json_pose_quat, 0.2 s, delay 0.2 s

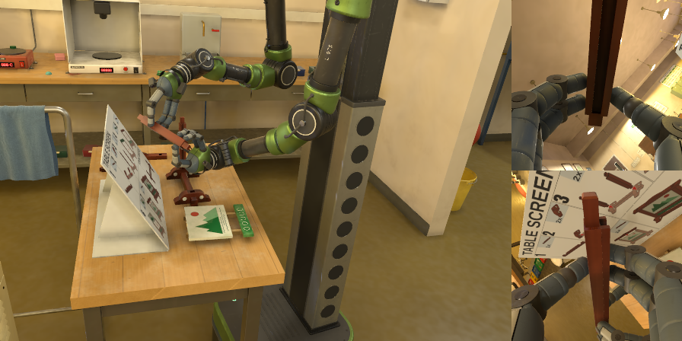R 474 -36 281, 49 36 -79, -64 -47 -61, 11, tips 0 -13 145, 12 15 146, -12 14 147. L 425 53 257, 57 44 70, 67 24 -70, 19, tips 0 20 145, 12 -16 146, -12 -16 147. Base. Camera 704 1096 721, -39 -81 -45, -91 40 8
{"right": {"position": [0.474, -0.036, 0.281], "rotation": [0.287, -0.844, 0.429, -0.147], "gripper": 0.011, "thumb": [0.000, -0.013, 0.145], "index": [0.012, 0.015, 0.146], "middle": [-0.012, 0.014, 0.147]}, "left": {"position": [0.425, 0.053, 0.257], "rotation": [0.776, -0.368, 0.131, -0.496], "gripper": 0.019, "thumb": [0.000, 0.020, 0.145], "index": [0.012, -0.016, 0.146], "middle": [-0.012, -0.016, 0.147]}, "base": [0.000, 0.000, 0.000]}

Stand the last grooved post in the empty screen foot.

{"right": {"rotation": [0.288, -0.844, 0.428, -0.146], "gripper": 0.000, "thumb": [0.000, 0.013, 0.130], "index": [0.012, -0.006, 0.137], "middle": [-0.012, -0.009, 0.135]}, "left": {"position": [0.405, 0.037, 0.235], "rotation": [0.777, -0.366, 0.134, -0.495], "gripper": 0.041, "thumb": [0.000, 0.028, 0.145], "index": [0.012, -0.031, 0.146], "middle": [-0.012, -0.030, 0.146]}}
